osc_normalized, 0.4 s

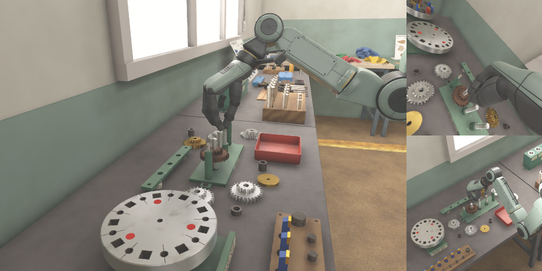R 616 62 142, 0 0 -100, 84 54 0, 0, tips 19 49 149, 31 65 150, 8 64 150, -14 48 80. Base. Camera 417 767 395, 32 -87 -37, -94 -34 -1

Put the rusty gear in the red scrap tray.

[0.000, 0.000, 0.000, 0.000, 0.000, 0.000, -0.24, 0.002, -0.267, 0.002, 0.013, 0.266, 0.003, 0.000, 0.253, 0.004, 0.000, 0.000, 0.000, 0.000, 0.000, 0.000]
